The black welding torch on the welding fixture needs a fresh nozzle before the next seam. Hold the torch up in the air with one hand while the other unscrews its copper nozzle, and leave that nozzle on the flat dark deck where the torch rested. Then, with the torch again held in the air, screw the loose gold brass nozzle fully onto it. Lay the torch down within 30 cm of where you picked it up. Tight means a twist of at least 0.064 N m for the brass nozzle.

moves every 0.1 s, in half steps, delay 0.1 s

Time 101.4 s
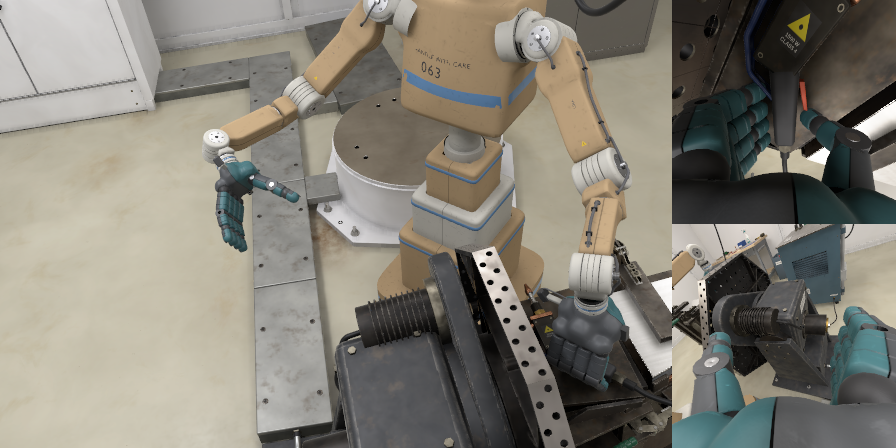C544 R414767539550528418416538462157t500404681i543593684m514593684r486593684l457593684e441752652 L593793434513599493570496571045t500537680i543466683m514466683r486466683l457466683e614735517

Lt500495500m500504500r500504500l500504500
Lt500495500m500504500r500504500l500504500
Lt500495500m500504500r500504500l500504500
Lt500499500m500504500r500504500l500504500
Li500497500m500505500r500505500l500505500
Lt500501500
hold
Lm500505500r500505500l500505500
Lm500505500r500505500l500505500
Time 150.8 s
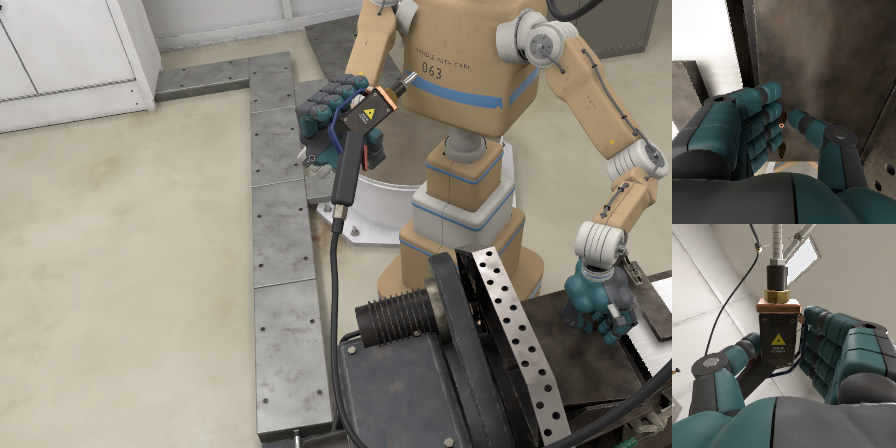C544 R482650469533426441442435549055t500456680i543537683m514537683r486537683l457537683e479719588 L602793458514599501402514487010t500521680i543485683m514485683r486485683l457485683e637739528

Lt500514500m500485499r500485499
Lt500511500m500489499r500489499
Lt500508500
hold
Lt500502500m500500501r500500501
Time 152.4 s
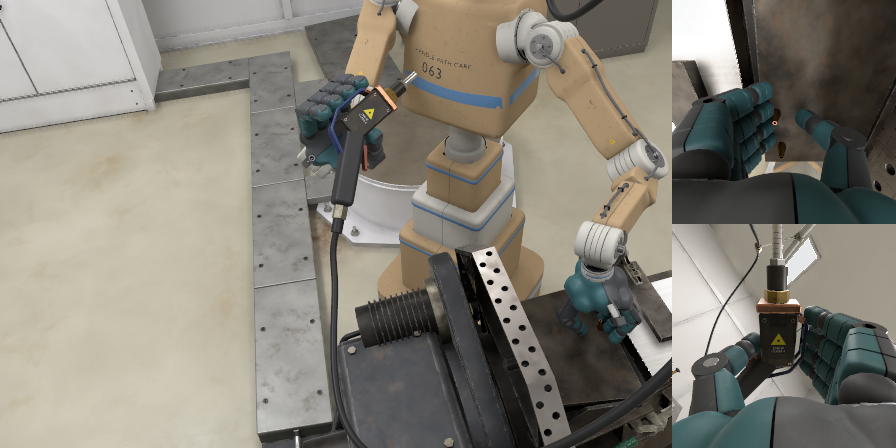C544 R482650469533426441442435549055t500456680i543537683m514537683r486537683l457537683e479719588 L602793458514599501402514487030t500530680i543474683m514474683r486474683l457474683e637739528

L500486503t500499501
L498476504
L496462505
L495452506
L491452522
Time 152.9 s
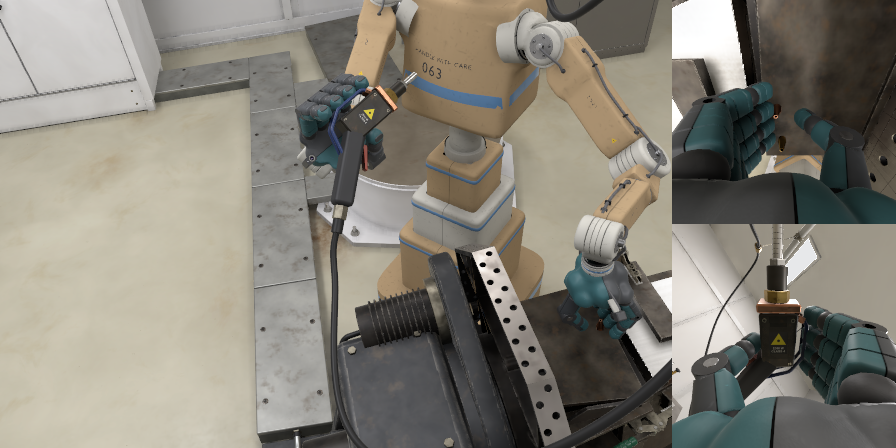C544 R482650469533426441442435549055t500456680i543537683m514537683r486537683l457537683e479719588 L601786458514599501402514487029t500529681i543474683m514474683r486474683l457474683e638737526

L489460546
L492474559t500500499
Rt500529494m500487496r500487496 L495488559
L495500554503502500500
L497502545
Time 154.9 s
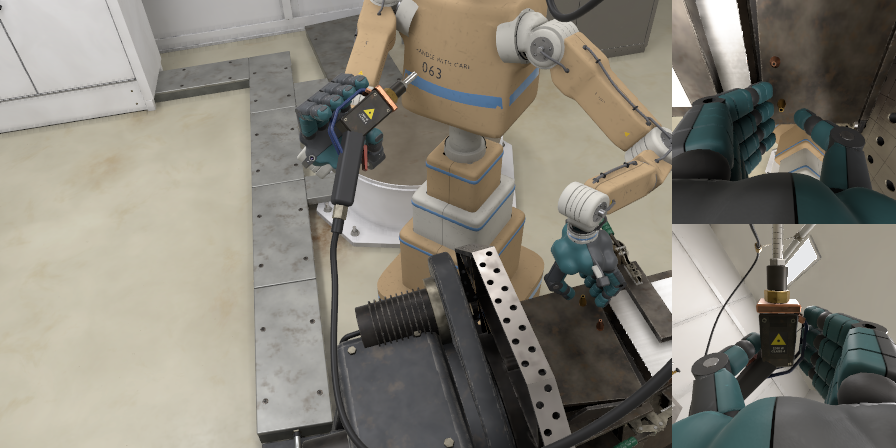C544 R482650469533426441442435549055t500456680i543537683m514537683r486537683l457537683e479719588 L598783476514599502402514488029t500529680i543474683m514474683r486474683l457474683e648736532

L504504502
L504506502
L506506501
L506506501
L504504502
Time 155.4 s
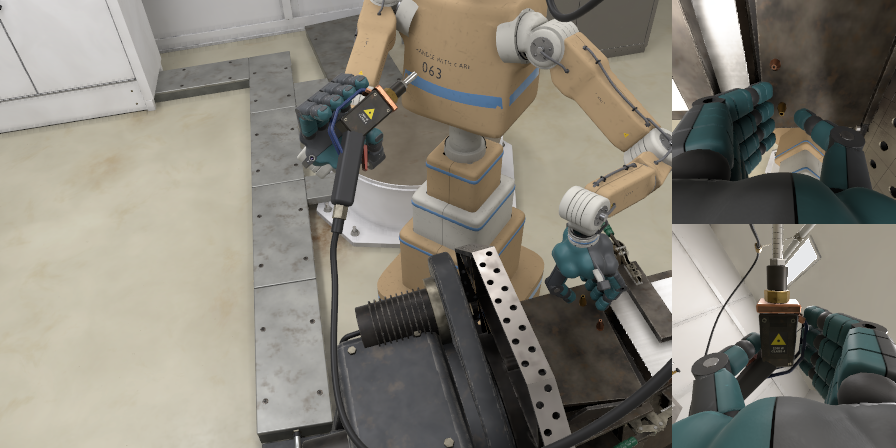C544 R482650469533426441442435549055t500456680i543537683m514537683r486537683l457537683e479719588 L599786476514599502402514488029t500529680i543474683m514474683r486474683l457474683e648737533

L504504502
L504506499
L504506499
L504506502
L502506503
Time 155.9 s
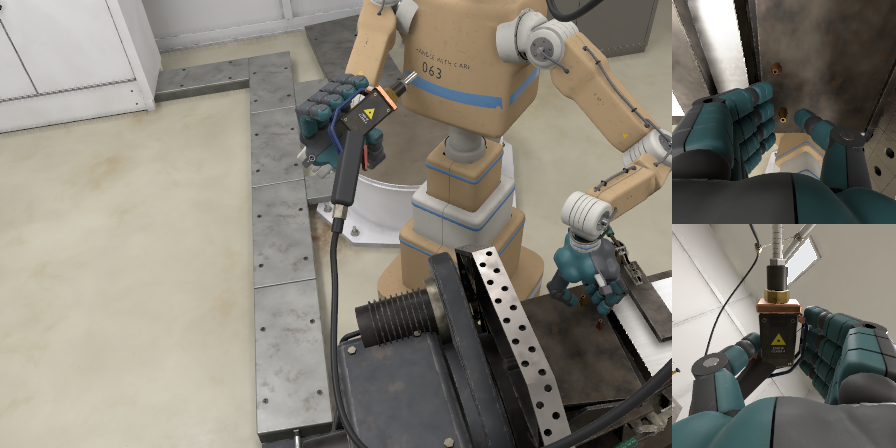C544 R482650469533426441442435549055t500456680i543537683m514537683r486537683l457537683e479719588 L600789475514599502402514488029t500529680i543474683m514474683r486474683l457474683e648738533

L501506504
L501504504
L502504503
L502506503
L502506503
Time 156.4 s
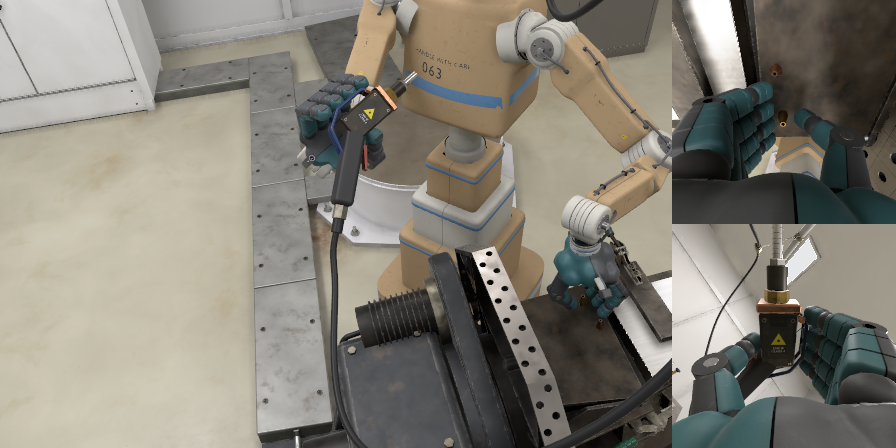C544 R482650469533426441442435549055t500456680i543537683m514537683r486537683l457537683e479719588 L600792475514599502402514488029t500529680i543474683m514474683r486474683l457474683e647740534

L502506503
L502506503
R503492508 L501494504t500501501
hold
R503492508
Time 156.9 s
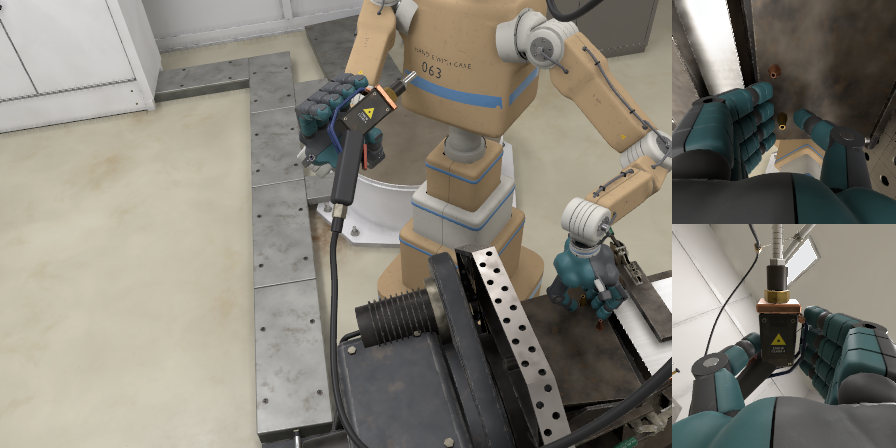C544 R482650469533426441442435549055t500456680i543537683m514537683r486537683l457537683e479718587 L600792475514599501402514488028t500529680i543474683m514474683r486474683l457474683e647740534

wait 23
Lt500499500
hold
hold
hold
L502496506
L504496509t500497500i500502500m500502500r500502500l500502500
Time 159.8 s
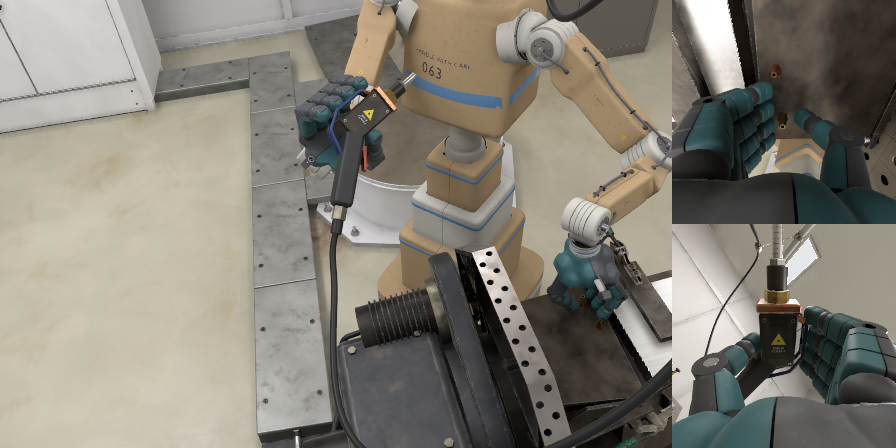C544 R482650469533426441442435549055t500456680i543537683m514537683r486537683l457537683e479718588 L600792475514599502402514488028t500529680i543474683m514474683r486474683l457474683e647740535

Lt500495500i500505500m500505500r500505500l500505500
L502496506
Lt500495500i500505500m500505500r500505500l500505500
Lt500495500i500505500m500505500r500505500l500505500
Lt500495500i500505500m500505500r500505500l500505500
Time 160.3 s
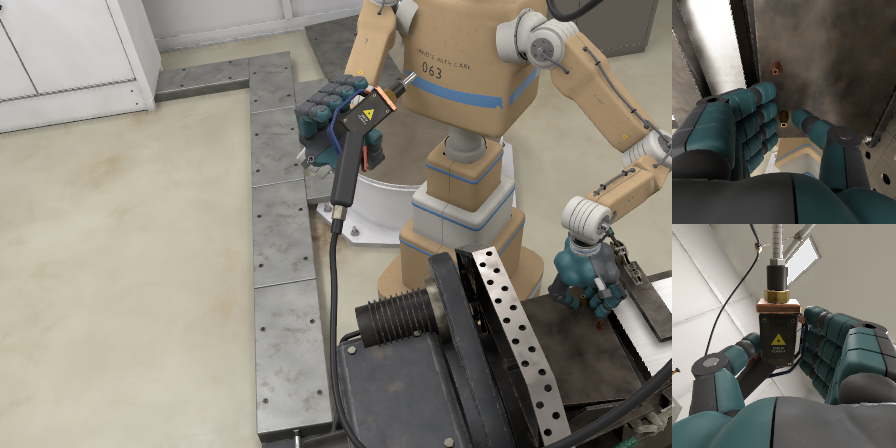C544 R482650469533426441442435549055t500456680i543537683m514537683r486537683l457537683e479718588 L600792476514599502402514488019t500524680i543479683m514479683r486479683l457479683e648740535

Lt500495500i500505500m500505500r500505500l500505500
Lt500495500i500505500m500505500r500505500l500505500
Lt500495500i500505500m500505500r500505500l500505500
Lt500499500i500505500m500505500r500501500l500505500
Lt500501500i500505500m500505500r500499500l500505500
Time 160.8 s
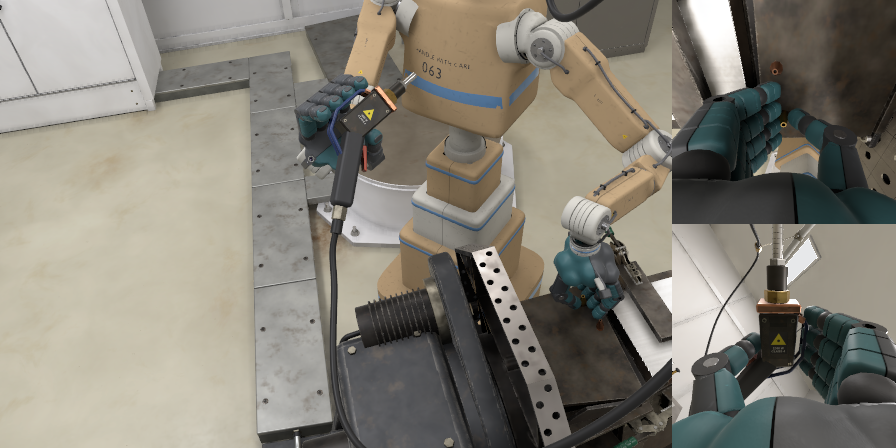C544 R482650469533426441442435549055t500456680i543537683m514537683r486537683l457537683e479718588 L600792476514599502402514488008t500520681i543486684m514486684r486486684l457486684e648740535

Li500505500m500505500l500505500
Li500506500m500506500l500506500
Lt500497499i500501499m500501499r500501499l500501499
Lt500495498i500501499m500501499l500501499
hold
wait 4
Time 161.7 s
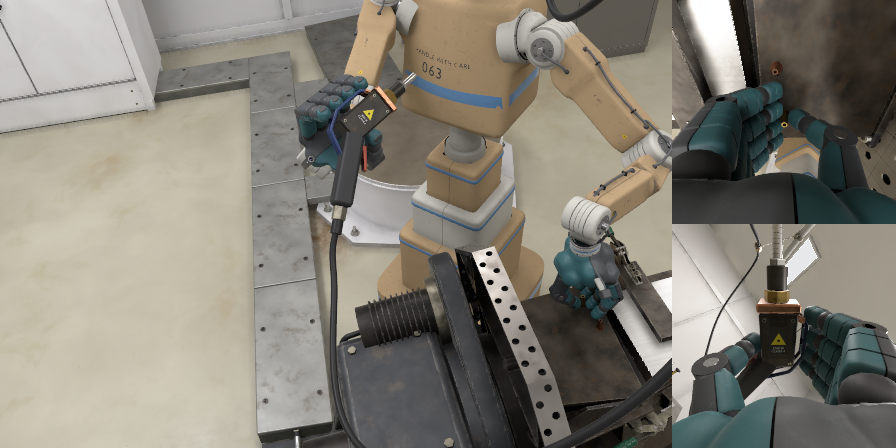C544 R482650469533426441442435549055t500456680i543537683m514537683r486537683l457537683e479718588 L600792476514599502402514488007t500520680i543488684m514488684r486488684l457488684e648740535

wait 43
Lt500495499r500502499
hold
L500494503i500502499m500502499l500502499
L500492503
hold
L501492504
L501490504
L500490503
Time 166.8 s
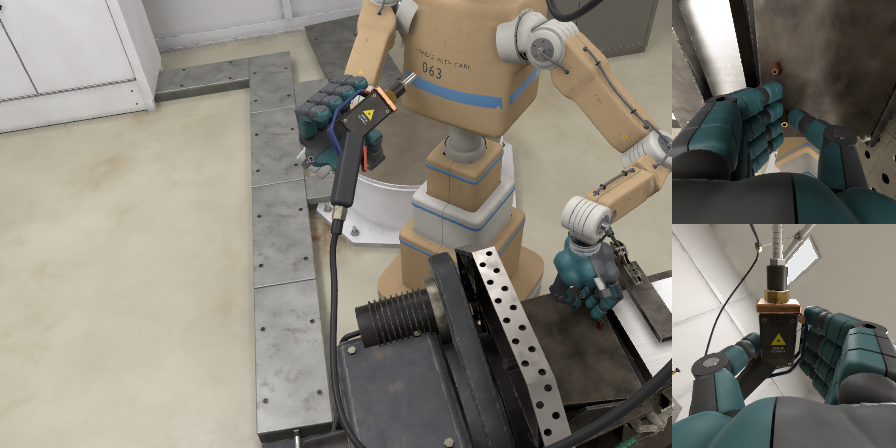C544 R482650469533426441442435549055t500456680i543537683m514537683r486537683l457537683e479718588 L600792476514599502402514488006t500520680i543488683m514488683r486488683l457488683e648739535

hold
hold
hold
L502498503
L502500503
L501500504
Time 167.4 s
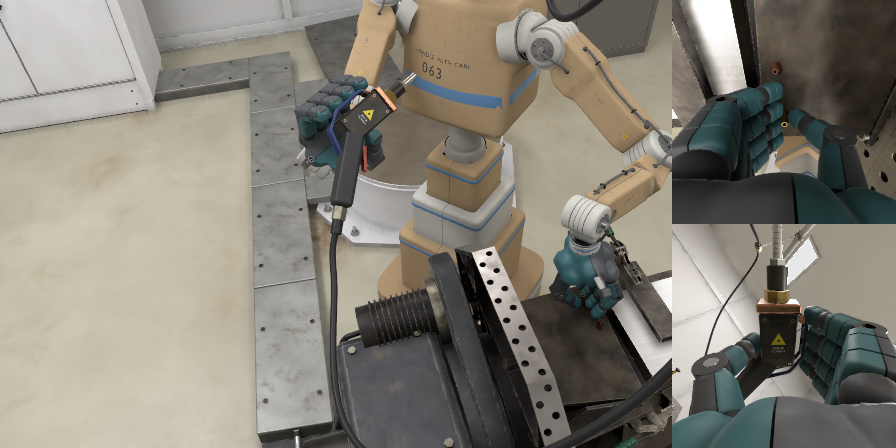C544 R482650469533426441442435549055t500456680i543537683m514537683r486537683l457537683e479718588 L600792476514599502402514488006t500520680i543488683m514488683r486488683l457488683e648739535

L501500504
hold
hold
hold
Lt500496499
Lt500499500i500501500m500501500r500501500l500501500
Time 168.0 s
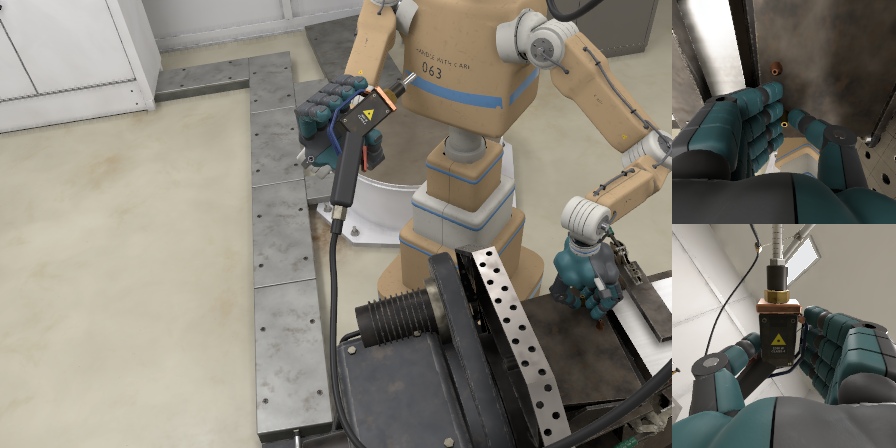C544 R482650469533426441442435549055t500456680i543537683m514537683r486537683l457537683e479718588 L600792476514599502402514488006t500520680i543488683m514488683r486488683l457488683e648740535

Lt500501500i500499500m500499500r500499500l500499500
Lt500502500i500498500m500498500r500498500l500498500
Lt500502500i500498500m500498500r500498500l500498500
Lt500503500i500497500m500497500r500497500l500497500
Lt500505500i500494500m500494500r500493500l500494500
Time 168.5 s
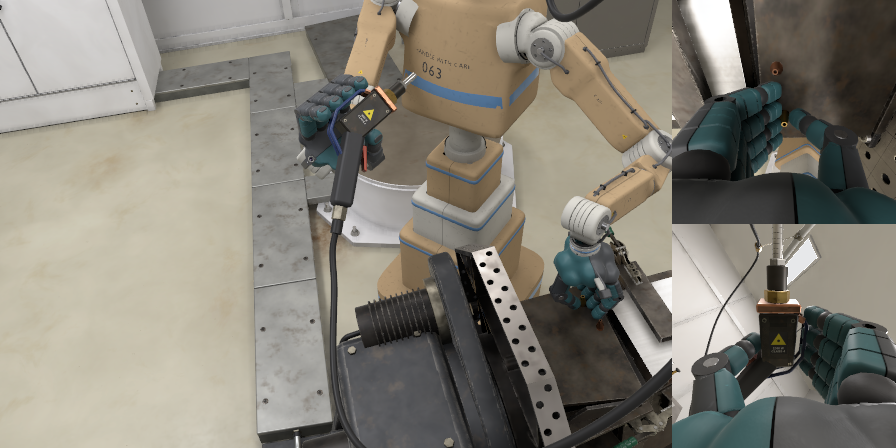C544 R482650469533426441442435549055t500456680i543537683m514537683r486537683l457537683e479718588 L600792476514599502402514488010t500522681i543486684m514486684r486486684l457486684e648740535

Lt500506500i500494500m500494500l500494500
hold
Rm500486495 Lt500505500
Li500499500m500499500l500499500
hold
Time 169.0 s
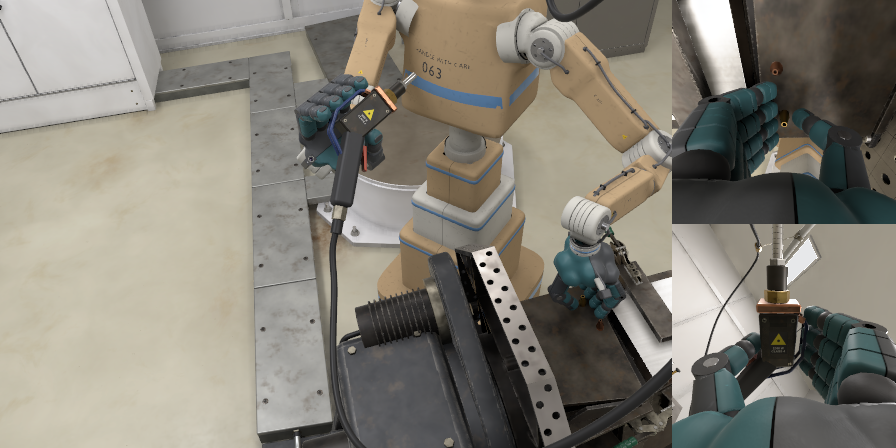C544 R482650469533426441442435549055t500456680i543537683m514537683r486537683l457537683e479718588 L600792476514599502402514488022t500528680i543480684m514480684r486480684l457480684e648740535

hold
Lt500500499
hold
Lt500499500
Lt500497500
L499496506t500496501
L498496507
L498496507
Lt500498500
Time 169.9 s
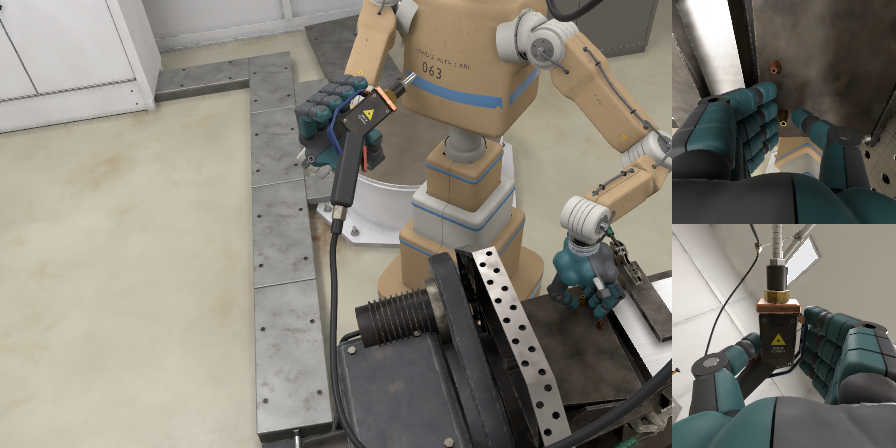C544 R482650469533426441442435549055t500456680i543537683m514537683r486537683l457537683e479718588 L600792476514599501402514488019t500524681i543479684m514479684r486479684l457479684e648740535

hold
Lt500496500i500503500m500503500r500503500l500503500
Lt500494500i500505500m500505500r500505500l500505500
Li500505500m500505500r500505500l500505500
Lt500495500i500505500m500505500r500505500l500505500
Lt500494500i500505500m500505500r500505500l500505500
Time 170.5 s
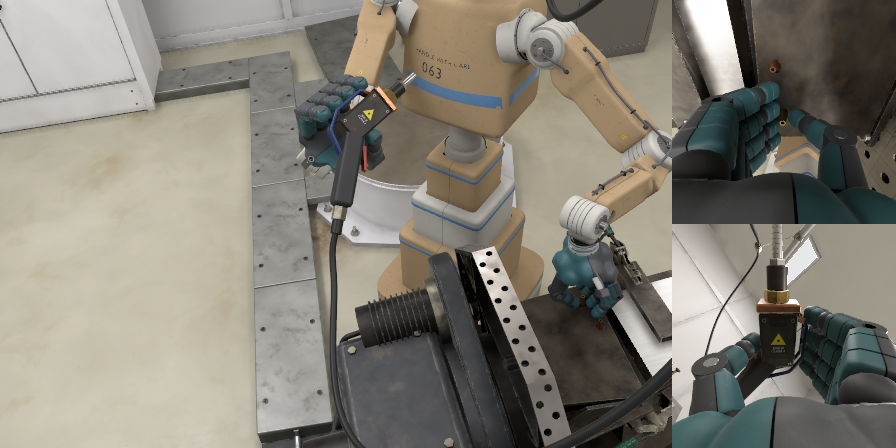C544 R482650469533426441442435549055t500456680i543537683m514537683r486537683l457537683e479718588 L600792476514599502402514488009t500519681i543484684m514484684r486484684l457484684e648740535

Li500505500m500505500r500505500l500505500
Lt500499500i500505500m500505500r500501500l500505500
Li500506500m500500499r500499500l500506500
Lt500496498i500501499m500501499r500501499l500501499
Lt500494498i500502499m500501499r500501499l500502499
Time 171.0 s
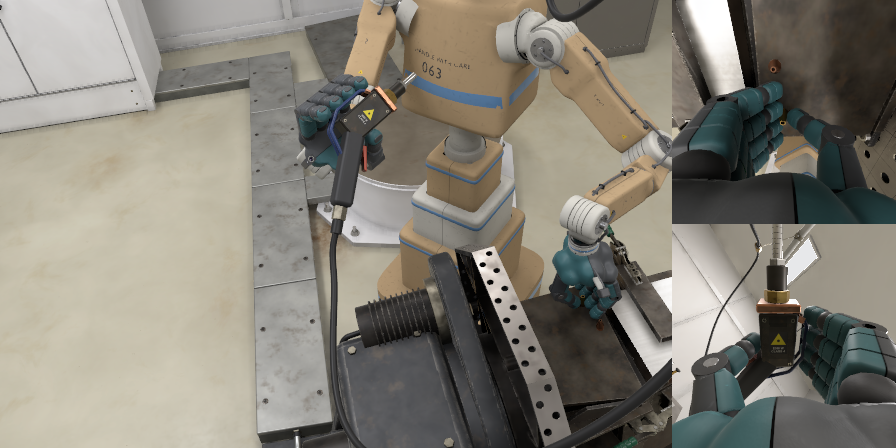C544 R482650469533426441442435549055t500456680i543537683m514537683r486537683l457537683e479718587 L600792476514599502402514488005t500519681i543488684m514488684r486488684l457488684e648740535

hold
hold
Lr500502499
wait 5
L502494503
L501492504
L500492503
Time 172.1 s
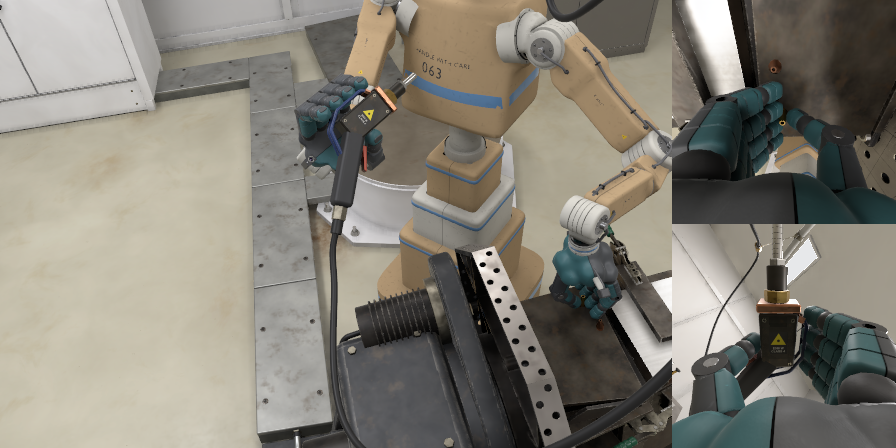C544 R482650469533426441442435549055t500456680i543537683m514537683r486537683l457537683e479718588 L600792476514599502402514488004t500517681i543488684m514488684r486487684l457488684e648740535

L500490503
L500490503
L500490503
hold
hold
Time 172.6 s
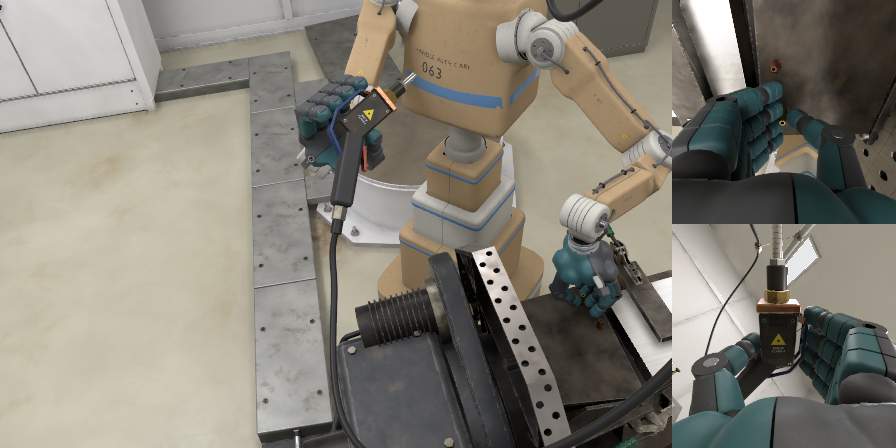C544 R482650469533426441442435549055t500456680i543537683m514537683r486537683l457537683e479718588 L600791476514599502402514488004t500517681i543488684m514488684r486487684l457488684e648739535

hold
L500490503
L497480502498500501500
L493466500497502502500
L488454497495502504500
L477442490489504506500
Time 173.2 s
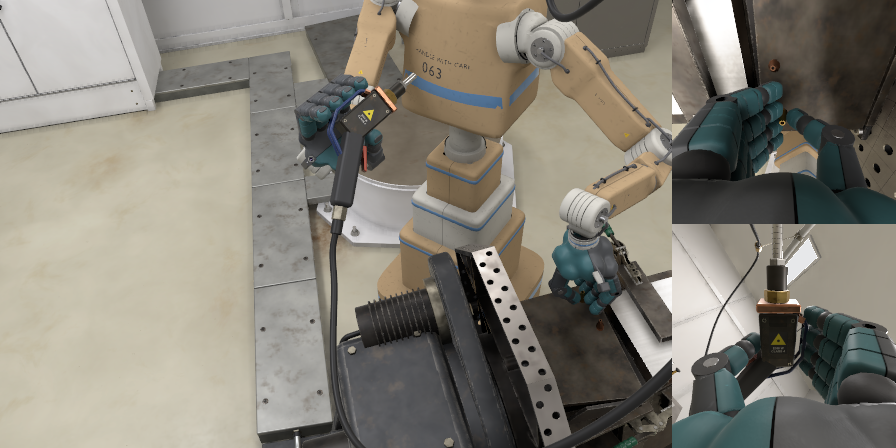C544 R482650469533426441442435549055t500456680i543537683m514537683r486537683l457537683e479718588 L598785475512599499401512489004t500517681i543488684m514488684r486487684l457488684e649736533

L465432487484508509500
R507490512 L455422487481512512500
L446414485478516514500
L442414489478516517500
L438414494478518517500
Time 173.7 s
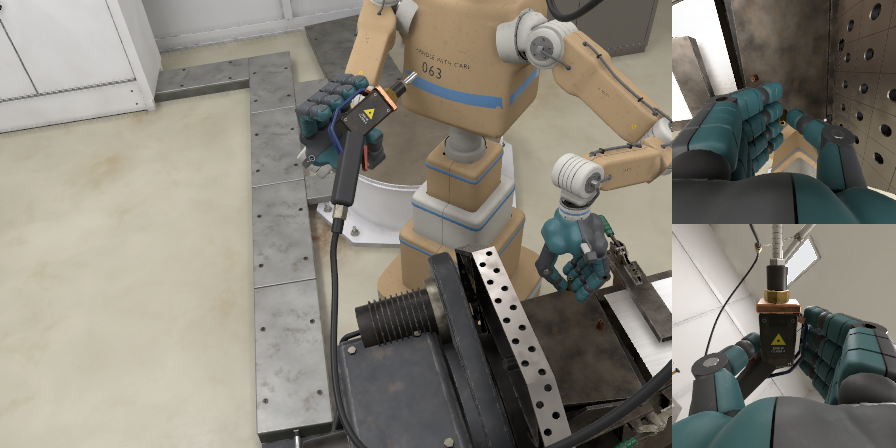C544 R482650469533426441442435549055t500456680i543537683m514537683r486537683l457537683e479718588 L585765471500598481400500499004t500517681i543488684m514488684r486487684l457488684e651725528

L438414501476518515500
L439412506478516514500
L443410511481516514500
L445408514482516513500
R507490512 L449406519483514510500
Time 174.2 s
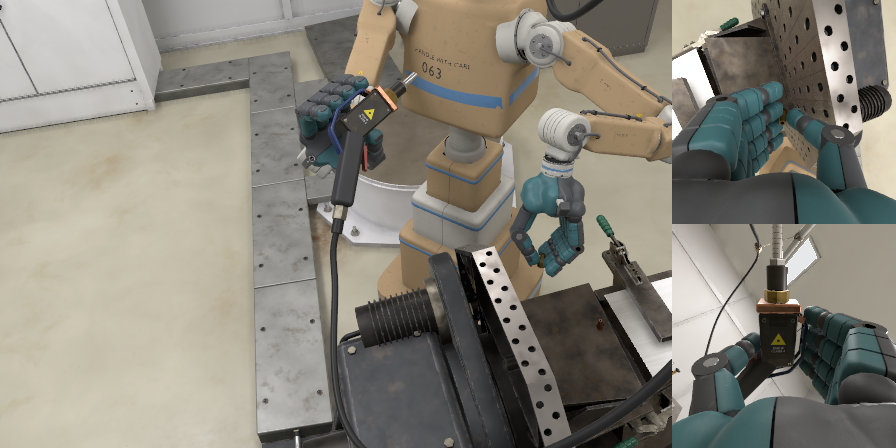C544 R482650469533426441442435549055t500456680i543537683m514537683r486537683l457537683e479718588 L568742471484592464402489516004t500517681i543488684m514488684r486487684l457488684e650714524

L452406519482512509500
L454404519482510509500
L457404520484510509500
L460404520483510510500
L461404522480510510500
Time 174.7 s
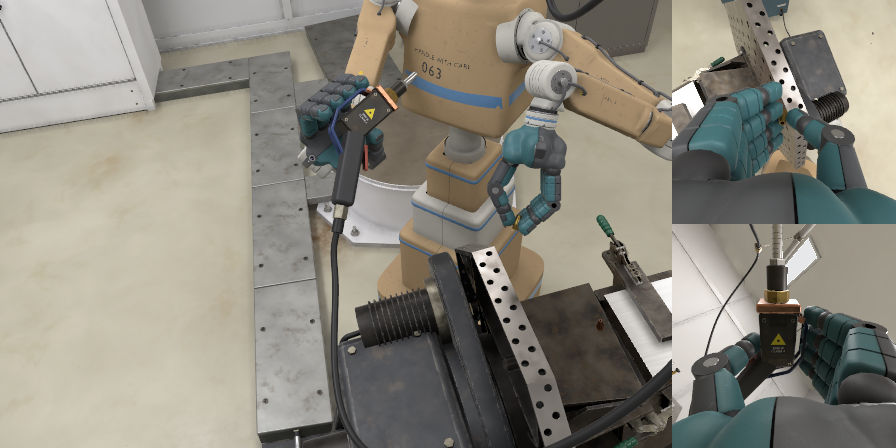C544 R482650469533426441442435549055t500456680i543537683m514537683r486537683l457537683e479718588 L555716476472583451405484528004t500517681i543488684m514488684r486487684l457488684e642706518

L461402522480510510500
L458402521480510513500
R504490512 L458406521481510514500
L457406523479512516500
L455406524479512516500
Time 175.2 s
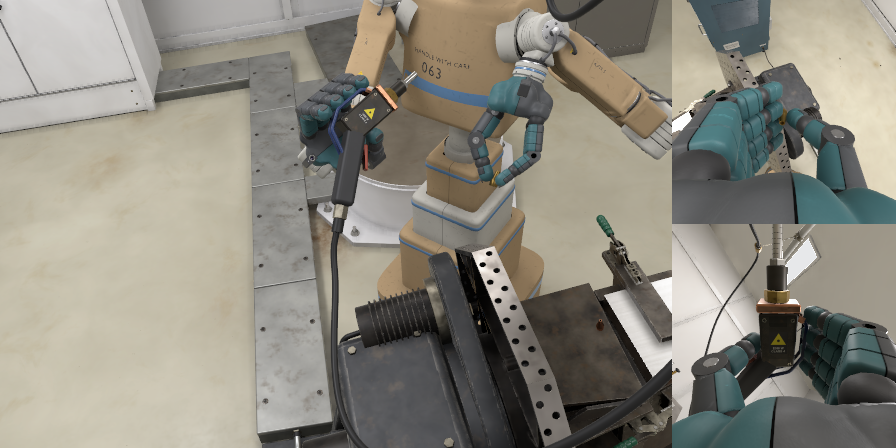C544 R482650469533426441442435549055t500456680i543537683m514537683r486537683l457537683e480719588 L544691481458568440411480540004t500517681i543488684m514488684r486487684l457488684e631700512

L458406527478514517500
L459408529478514517500
L461406532479514518500
L464406535479514518500
L466406538477514520500
